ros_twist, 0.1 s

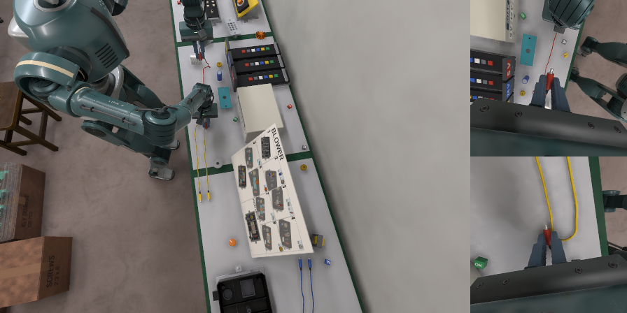R 419 -91 16, 0 -13 -99, -99 -17 2, 10. L 400 70 270, 4 -14 -99, -98 -20 -1, 11. Base. Camera 558 -592 948, 1 35 -94, 100 7 3

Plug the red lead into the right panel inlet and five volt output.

right_twist: {linear: {x: -0.002, y: -0.006, z: 0.038}, angular: {x: 0.00, y: 0.00, z: 0.00}}
right_gripper: {position: 0.000}
left_twist: {linear: {x: 0.000, y: 0.000, z: 0.000}, angular: {x: 0.00, y: 0.00, z: 0.00}}
left_gripper: {position: 0.000}
cmd_vel: {linear: {x: 0.000, y: 0.000}, angular: {z: 0.00}}
